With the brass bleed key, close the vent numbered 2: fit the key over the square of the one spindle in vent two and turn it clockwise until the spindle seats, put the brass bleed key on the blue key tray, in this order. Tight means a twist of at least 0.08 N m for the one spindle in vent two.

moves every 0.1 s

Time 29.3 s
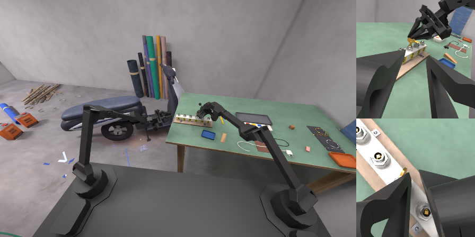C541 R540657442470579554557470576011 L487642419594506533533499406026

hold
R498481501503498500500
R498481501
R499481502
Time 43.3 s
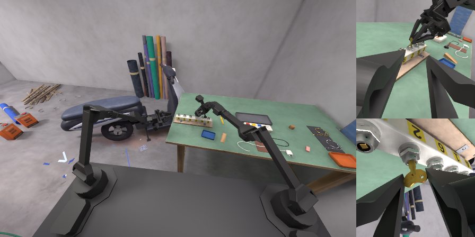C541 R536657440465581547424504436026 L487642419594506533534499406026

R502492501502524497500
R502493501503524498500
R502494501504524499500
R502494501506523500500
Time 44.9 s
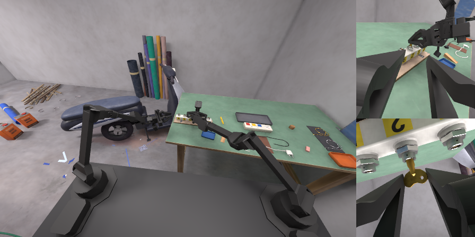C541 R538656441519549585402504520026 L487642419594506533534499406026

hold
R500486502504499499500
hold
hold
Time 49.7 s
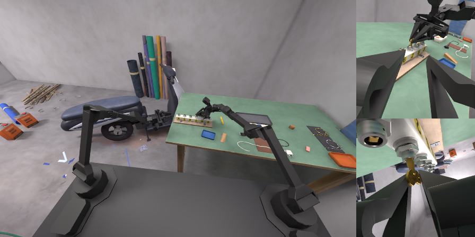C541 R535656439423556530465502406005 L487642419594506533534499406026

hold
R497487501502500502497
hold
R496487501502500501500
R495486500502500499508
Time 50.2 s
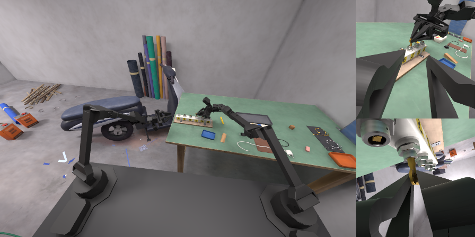C541 R535656439423556530465502406004 L487642419594506533534499406026

R495486500501501496500
R496487500499504492500
R497489500497507489500
R498490500496512487500
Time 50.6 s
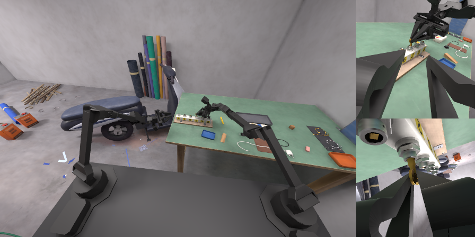C541 R535657439429562531461501408005 L487642419594506533534499406026

R499490501496515486500
R499487501496518487508
R499486502497520488500
R499486502497521490500
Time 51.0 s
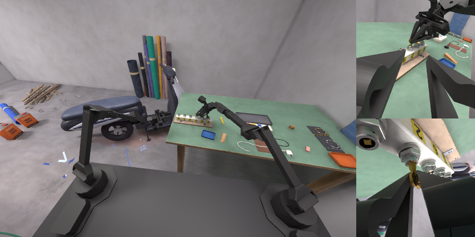C541 R535658439445574538443500418006 L487642419594506533534499406026

R500485502498522492500
R500484502500523494500
R500485502501523496500
R500486502502524497500
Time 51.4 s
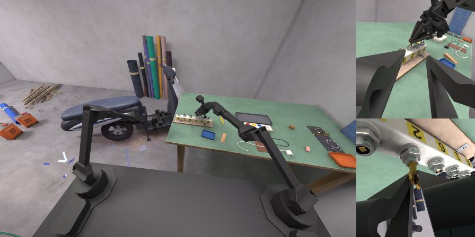C541 R536658440463580547423501437006 L487642419594506533534499406026

R500485502503524498500
R501486501504524499500
R501487501505523499500
R501488501506523500500
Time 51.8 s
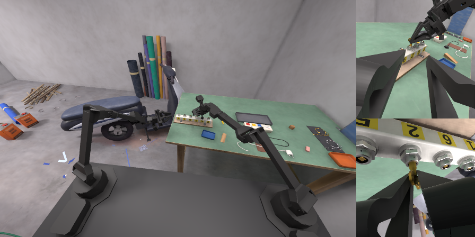C541 R537658440479580556408503461006 L487642419594506533534499406026

R501487502508523500500
R501486502510523500500
R501487502512522500500
R501489502514520499500
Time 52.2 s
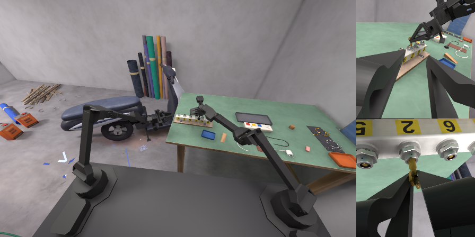C541 R537657441495575566401504489006 L487642419594506533534499406026

R501489502516519499500
R500489502519517498500
R500488502521514497500
R500488502521511496508
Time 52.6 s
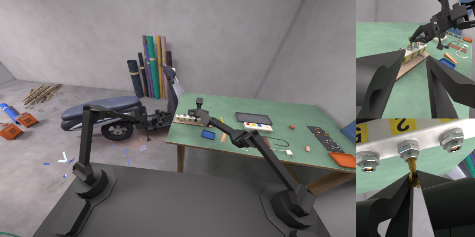C541 R538656441509565576401504509005 L487642419594506533534500406026

R499486503520507495500
R499485503517504496500
R498483503514502497500
R498484502
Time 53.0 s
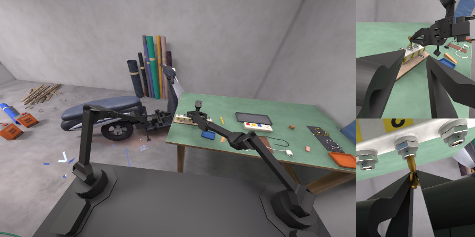C541 R538655441520547586402505520005 L487642419594506533534500406026

hold
hold
R499490501
R499491501
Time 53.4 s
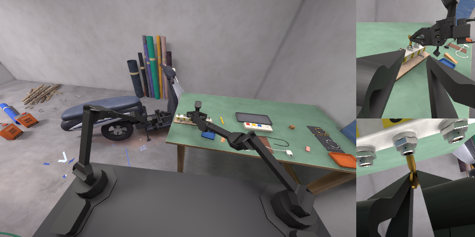C541 R538654441520544587402505520005 L487642419594506533534500406026

R499491500502499500500
R499491500
hold
hold
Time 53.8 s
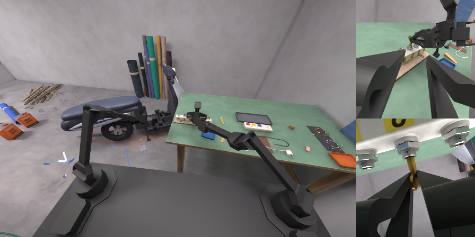C541 R538655441520544588402507519005 L487642419594506533534500406026

R499489500501500501505
hold
hold
R499489499501501501500
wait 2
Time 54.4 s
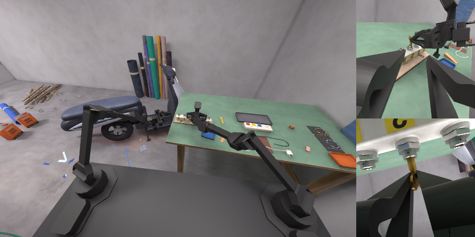C541 R538655441521544587402507520005 L487642419594506533534500406026

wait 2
R498489501
R497491501501499501500
R497493501
R497495501
R498497501
R498499501501500500500
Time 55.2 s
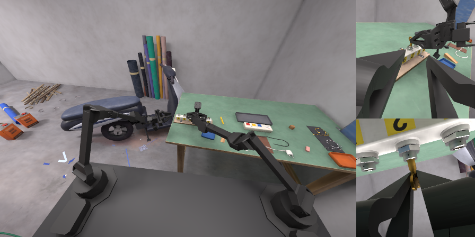C541 R538656441521544587402507520005 L487642419594506533534500406026

R499501500
R499502500500500500500
R499503500
hold
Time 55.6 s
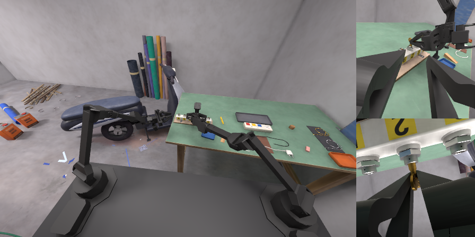C541 R538657441521544587402508520005 L487642419594506533534500406026

hold
R498495501501500501508
R498491502502499501513
hold
R498486502
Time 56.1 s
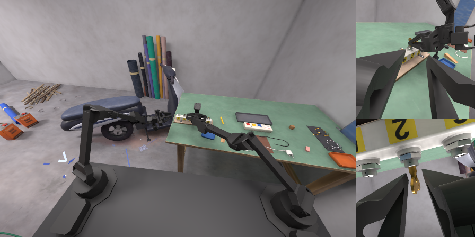C541 R538657441521544587402508519018 L487642419594506533534500406026

R500481503503501501500
R501475505504502502500
R501473505505502503500
R501475505
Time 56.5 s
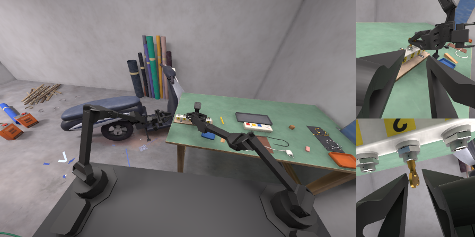C541 R538656441521544587402507520018 L487642419594506533534500406026

R501478505
R501478505504501502497
hold
R501480504503501502497
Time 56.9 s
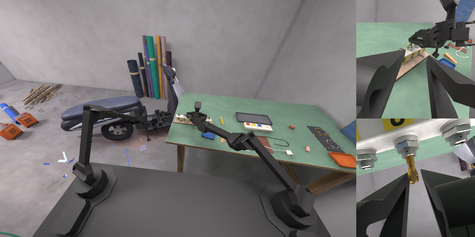C541 R538655441522543588402506521015 L487642419594506533534500406026

hold
R500483503503500501497
hold
R500484503503500501497
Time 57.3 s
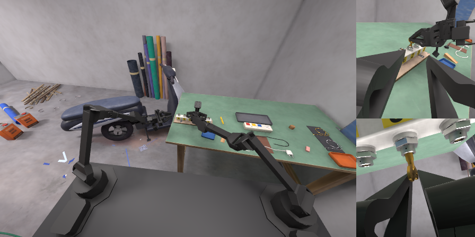C541 R538654442522543588402506521008 L487642419594506533534500406026

hold
hold
hold
R500484503503500502514
hold
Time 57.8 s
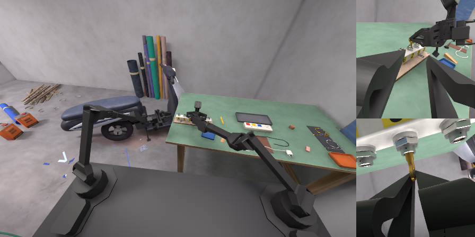C541 R538654442522543588402506521014 L487642419594506533534500406026

hold
R501484503502500501500
R500485503499499502514
R500486503494497503500
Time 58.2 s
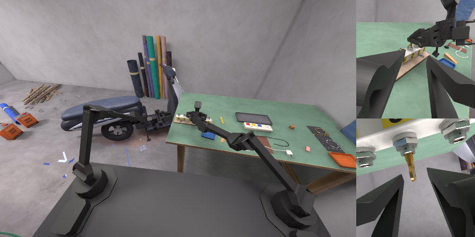C541 R538654442522543588402506521029 L487642419594506533534500406026

R499486503488494505514
R499484504481489506500
R498480504478483507500
R497476504478477507500
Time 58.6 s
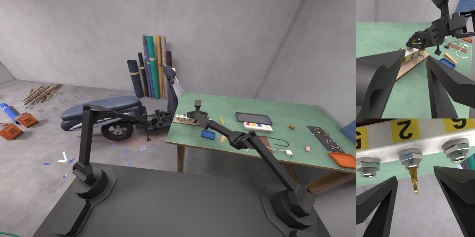C541 R538658441515559579401510511044 L487642419594506533534500406026

R496473503481472507500
R494465503486467506500
R492462502491464506500
R491461501496462506500
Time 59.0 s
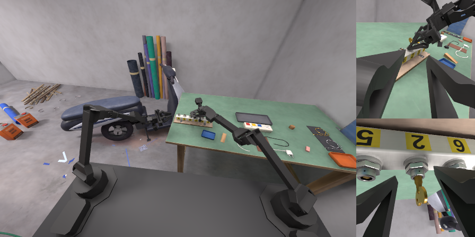C541 R538662441491579561404509475044 L487642419594506533534500406026

R491463501500462507500
R491464501504462509500
R492464501507463511500
R493465501510463514500
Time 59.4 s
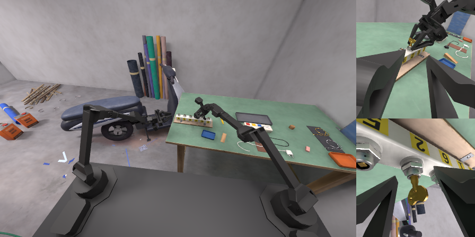C541 R536662439461581544429504430044 L487642419594506533534500406026

R494465501512466518500
R495467500513470522500
R496469501512477524500
R497471501510484522500
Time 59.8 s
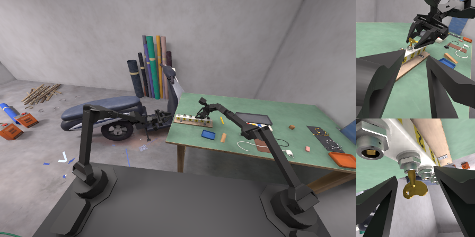C541 R535660439436570533457503410044 L487642419594506533534500406026

R497474502507491518500
R497481500
hold
hold
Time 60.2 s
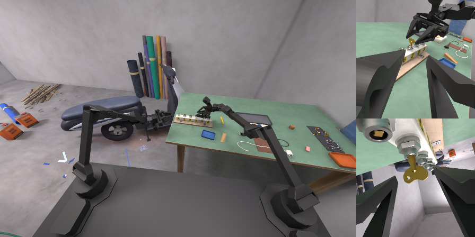C541 R535656439422555530466503406044 L487642419594506533534500406026

hold
hold
R498489500502500501477
hold
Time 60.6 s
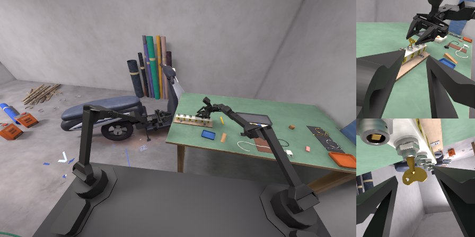C541 R535656439422555529466502406029 L487642419594506533534500406026

hold
hold
R497486501502500500500
R497487500501500497493
R497489499500502493504
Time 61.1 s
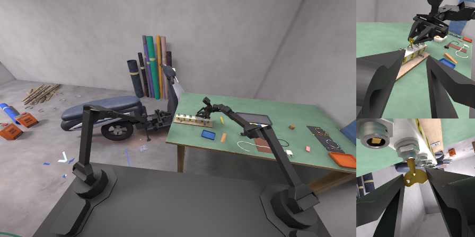C541 R535656439422556529465502406026 L487642419594506533534500406026

R498490499499504489500
R498491500497508486500
R499491500496512484500
R499491500496516484500
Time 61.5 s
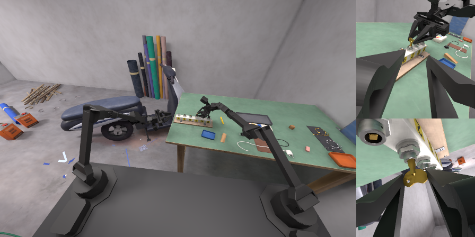C541 R535657439433567532457501410026 L487642419594506533534500406026

R499491500497519485500
R499491501497521487500
R499490501498522490500
R500490501498523492500
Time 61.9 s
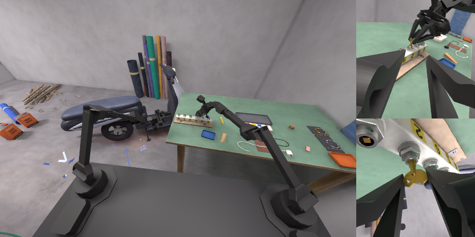C541 R536657439452578541436502423026 L487642419594506533534500406026

R500490501499523494500
R500490501500524495500
R500490501502524497500
R500490501503524498500
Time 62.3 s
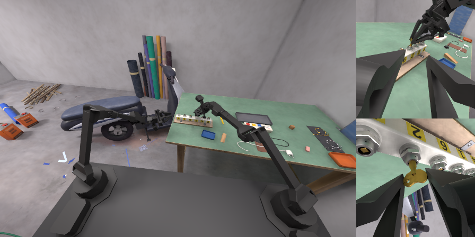C541 R536657440468581549419504441026 L487642419594506533534500406026

R500492501504524499500
R500492501505524500500
R500492501507524500500
R500492501509523500500
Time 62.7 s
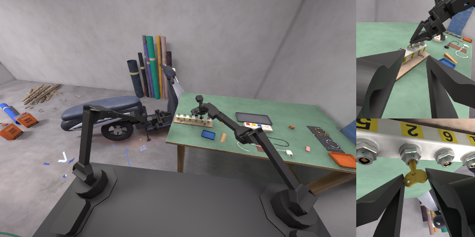C541 R537657440486579559405505470026 L487642419594506533534500406026

R500491501511523500500
R500491501513521500500
R500491501515520500500
R500491502518518499500
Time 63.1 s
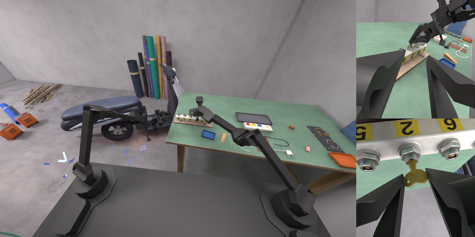C541 R537657440502572569400505498026 L487642419594506533534500406026

R500491502520517498500
R500490502521513497500
R500490502520510497500
R500490502518506497500
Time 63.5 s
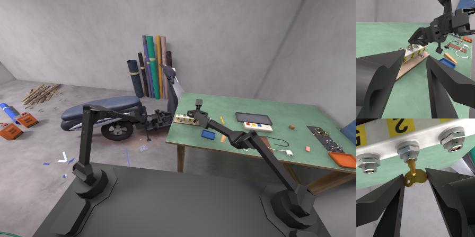C541 R538656440516556581402504517026 L487642419594506533534500406026

R499490502514504497500
R499490502510501497500
R499491501
R499491501504500499500
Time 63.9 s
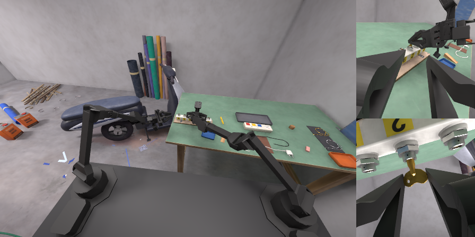C541 R538656441521546586402505521026 L487642419594506533534500406026

hold
hold
R499491501502500501510
hold
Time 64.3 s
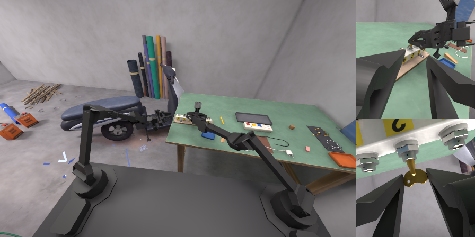C541 R538656441521545587402505521036 L487642419594506533534500406026

hold
R499491501
R499491501501499500508
R500489502497498501500
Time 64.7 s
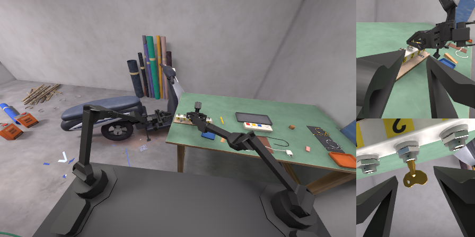C541 R538656441521545587402505521044 L487642419594506533534500406026

R500487503491496503500
R500485504484492505500
R500481505479487507500
R499479505477480506500
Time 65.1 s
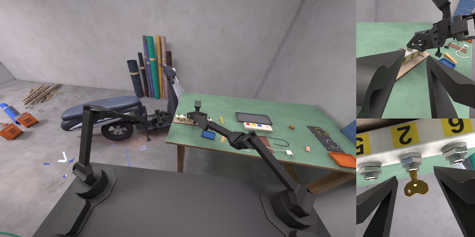C541 R538659440514561578401510511044 L487642419594506533534500406026

R498475504479474506500
R495474503484469506500
R493471502489465506500
R491464503495463506500
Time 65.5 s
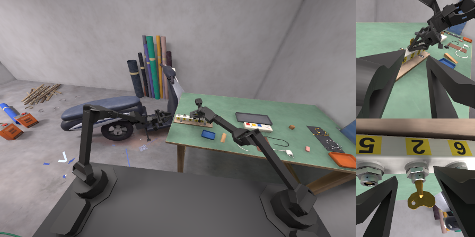C541 R538663440492580559404509475044 L487642419594506533534500406026

R490461504499462507500
R491462504503462508500
R492464503506462510484
R493469502509463512500
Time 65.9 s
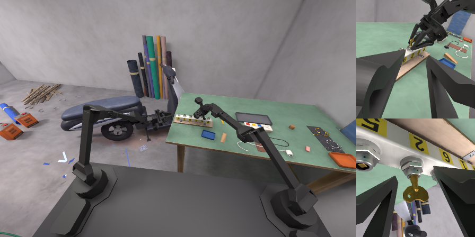C541 R536662439465582546425505434044 L487642419594506533534500406026

R494470502511465516500
R494469502512469520500
R494469502513474523500
R495473501511481523500
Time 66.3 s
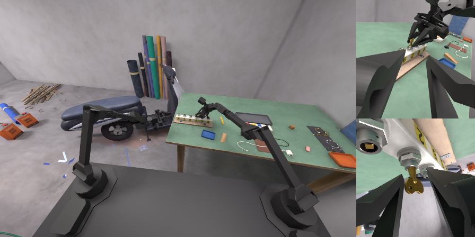C541 R535659439436569534456504410028 L487642419594506533534500406026

R496479501508488520500
R497482501505494514500
hold
hold
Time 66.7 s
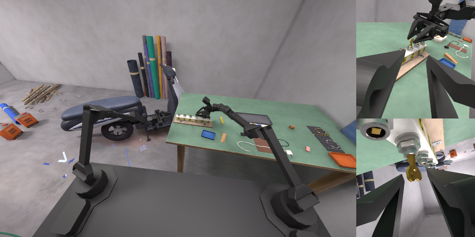C541 R534656439423556531466504406028 L487642419594506533534500406026

hold
hold
R499491501501500502482
hold
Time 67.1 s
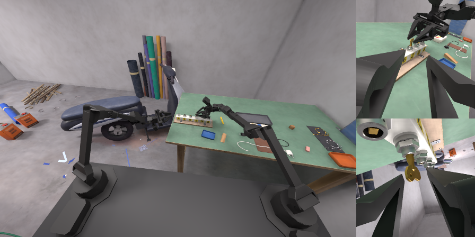C541 R534655439422555530466503406023 L487642419594506533534500406026

hold
hold
R499492501501501500500
R499492501500501498500
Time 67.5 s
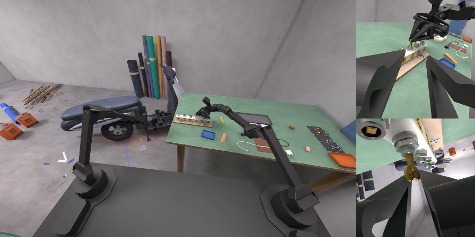C541 R534655439422555530466503406010 L487642419594506533534500406026

R498492501499503494500
R498490501498506490500
R498489501497510486500
R499487502496516485500
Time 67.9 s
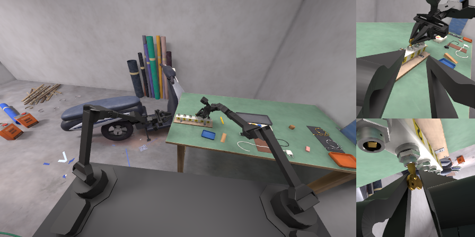C541 R535659439432566532457500410010 L487642419594506533534500406026

R499482504496520485500
R498477504497523487500
R499475504499525489500
R499476505500526492497
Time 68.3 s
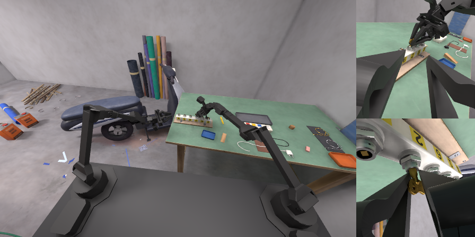C541 R535660439451578540437500422010 L487642419594506533534500406026

R499475504501527495503
R498474504503527497500
R499475504504528498500
R499475504506528499496
